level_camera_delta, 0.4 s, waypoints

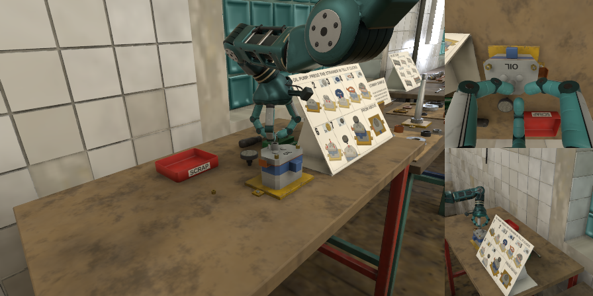R 112 221 651, 0 100 0, -98 0 -21, 22, tips 0 -19 137, 17 10 136, -17 10 136. Base. Camera 346, -3 34 94, 100 8 0

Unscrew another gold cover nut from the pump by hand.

R555503511500543499499t500499499i500500500m500500499 B500500500
